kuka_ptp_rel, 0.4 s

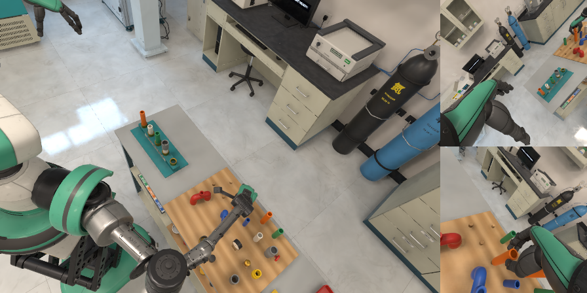R joints 79 120 -94 97 108 -37 -20, 289 -650 142, 0 0 -100, 98 -20 0, 18, tips 15 28 124, 24 60 126, 7 62 125, -9 40 59, -21 40 54. L joints 103 23 -33 71 80 -114 -3, 480 132 565, 0 0 -100, -62 78 0, 96, tips 15 12 123, 21 -106 124, 4 -106 125, -13 -107 122, -28 -104 102. Torso joints 331. Base. Camera -155 -541 1111, 57 4 -82, 27 -95 15

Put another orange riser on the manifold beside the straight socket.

R: PTP_REL {A1 -1.46, A2 1.90, A3 8.63, A4 9.69, A5 -2.84, A6 -5.64, A7 4.75}
R: GRIP(2.5)
R: SET_thumb({thumb_x 0.0, thumb_y 1.9, thumb_z -0.9})
R: SET_index({index_x -0.8, index_y -1.1, index_z 0.4})
R: SET_middle({middle_x -0.8, middle_y -1.2, middle_z -0.7})
R: SET_ring({ring_x -0.9, ring_y 0.8, ring_z -1.3})
R: SET_little({little_x -0.3, little_y 1.0, little_z -1.0})
L: PTP_REL {A1 0.13, A2 -0.13, A3 -0.07, A4 -0.19, A5 -0.06, A6 0.01, A7 -0.03}
